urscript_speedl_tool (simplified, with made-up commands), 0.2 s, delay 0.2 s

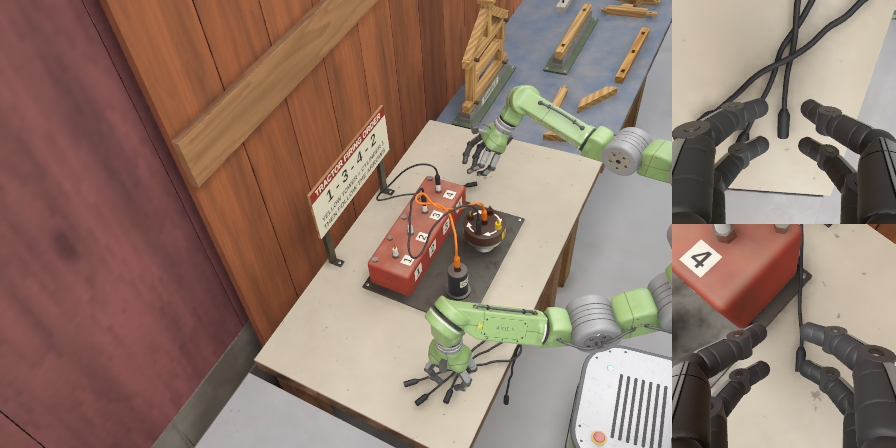R 202 1321 1406, -56 83 -8, -18 -3 98, 26, tips 19 -21 147, 18 21 147, -18 21 146, -18 -21 147. L 52 1369 741, 0 100 0, 89 0 -45, 26, tips 19 21 147, 18 -21 147, -18 -21 147, -18 21 147. Base. Camera 1423, -12 73 68, 99 16 0

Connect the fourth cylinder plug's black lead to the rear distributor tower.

right: speedl(in_tool([-0.007, 0.030, 0.053, -0.04, -0.72, 0.03]), a=5)
right: rq_move(202)
right: set_thumb([0.000, 0.000, 0.000])
right: set_index([0.000, 0.000, 0.000])
right: set_middle([0.000, 0.000, 0.000])
right: set_ring([0.000, 0.000, 0.000])
left: speedl(in_tool([0.000, 0.000, 0.000, 0.00, 0.00, 0.00]), a=5)
left: rq_move(203)
left: set_thumb([0.000, 0.000, 0.000])
left: set_index([0.000, 0.000, 0.000])
left: set_middle([0.000, 0.000, 0.000])
left: set_ring([0.000, 0.000, 0.000])
set_base([0.000, 0.000, 0.00])
